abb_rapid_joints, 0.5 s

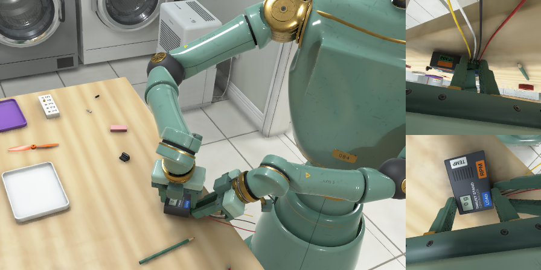R joints 52 51 -49 97 121 -136 75, 433 -334 837, -26 -2 -97, -19 98 3, 59. L joints 47 -19 -62 64 56 -64 -1, 426 -284 823, 13 -69 -71, 98 18 0, 20. Torso joints 298. Camera 1184 -91 1658, -76 -21 -62, -35 93 12
T_ROB_R: MoveAbsJ [51.6,51.0,-49.4,96.5,121.3,-135.7,75.3], vmax, fine, tool0;
T_ROB_R: g_MoveTo 59.4;
T_ROB_L: MoveAbsJ [46.8,-19.0,-62.2,63.6,55.7,-63.7,-1.5], vmax, fine, tool0;
T_ROB_L: g_MoveTo 19.6;
Set_torso [298.4];

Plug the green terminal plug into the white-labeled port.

T_ROB_R: MoveAbsJ [52.0,51.1,-49.8,96.5,120.6,-136.3,76.0], vmax, fine, tool0;
T_ROB_R: g_MoveTo 46.5;
T_ROB_L: MoveAbsJ [48.6,-18.7,-61.2,61.8,60.7,-64.9,-6.3], vmax, fine, tool0;
T_ROB_L: g_MoveTo 0.0;
